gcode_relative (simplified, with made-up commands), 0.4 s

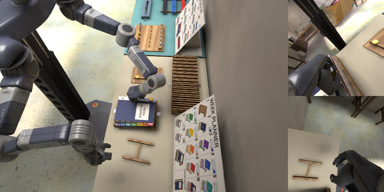R 443 -364 187, 20 54 -82, -28 -77 -57, 29, tips 14 25 124, 23 68 126, 7 69 125, -10 40 66, -22 39 59. L 464 -20 87, 0 1 -100, 100 5 0, 5, tips 22 -33 106, 18 -62 108, 6 -45 63, -10 -43 56, -22 -42 51. Base. Camera 694 -529 956, -19 52 -84, 96 28 -5

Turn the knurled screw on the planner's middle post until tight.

T1 G91 G1 X0.0 Y0.0 Z0.0 A0.0 B0.0 C0.0 S28.7
T2 G91 G1 X-0.2 Y-0.1 Z0.5 A0.0 B0.0 C0.0 S6.9
T2 M100 (thumb) 4.8 17.2 9.5
T2 M100 (index) -3.8 -16.7 10.6
M100 (base) 0.0 -0.1 0.0
